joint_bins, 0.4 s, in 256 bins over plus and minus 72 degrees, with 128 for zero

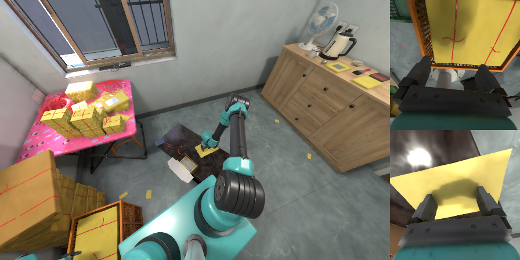R joints 46 74 107 -134 25 97, 437 -465 437, -1 -8 -100, -14 -99 8, 84. L joints 56 49 121 58 -13 -46, 227 528 607, 0 0 -100, 93 -36 0, 94. Camera 30 -42 1492, 48 -34 -81, -58 -82 0

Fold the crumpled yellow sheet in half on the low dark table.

133 126 124 124 124 97 230 128 128 128 128 128 128 255
